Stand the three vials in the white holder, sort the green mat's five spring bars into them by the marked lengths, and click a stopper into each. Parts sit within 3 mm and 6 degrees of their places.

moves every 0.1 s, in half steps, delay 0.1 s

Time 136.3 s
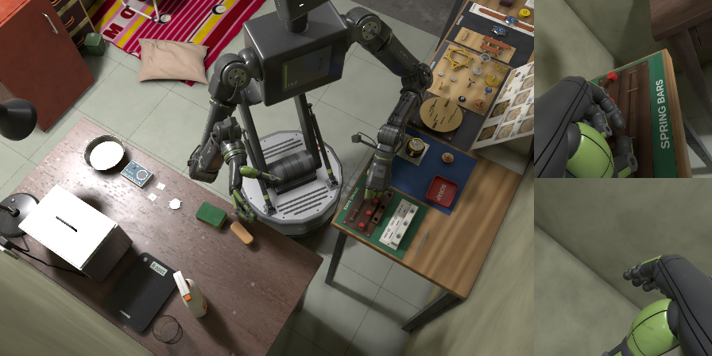C564 R485771366583507444445494417096t515488623i521606624m504606625r487607622l472604602e433841425 L569878417490599489520513597001t518465606i519441608m506457574r490460566l479461560e615843512

hold
hold
L500498500
hold
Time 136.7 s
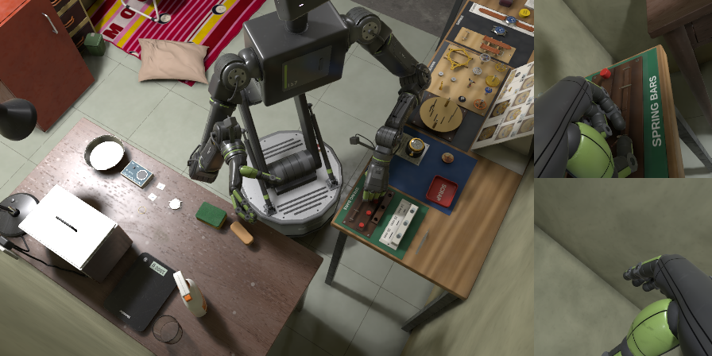C564 R485771366583507444445494417096t515488623i521606624m504606625r487607622l472604602e433841425 L568880417490599489520513597001t518465606i519441608m506457574r490460566l479461560e614844513

hold
L500500503
hold
L500500503
L499500502t500496500i500505500
hold
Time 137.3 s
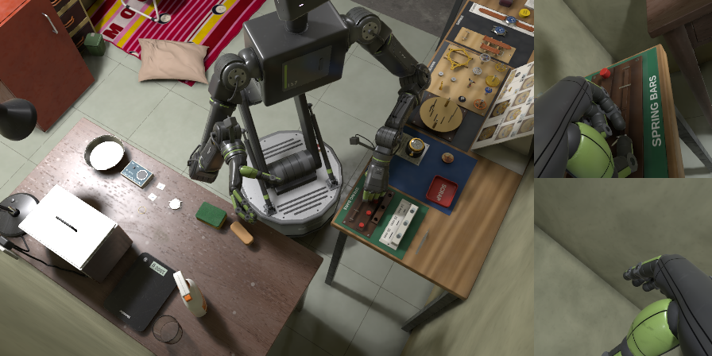C564 R485771366583507444445494417096t515488623i521606624m504606625r487607622l472604602e433841425 L568880417490599489520513597001t518465606i519441608m506457574r490460566l479461560e614845513

L499500502t500496500i500505500
Li501505500
Lt500497500
hold
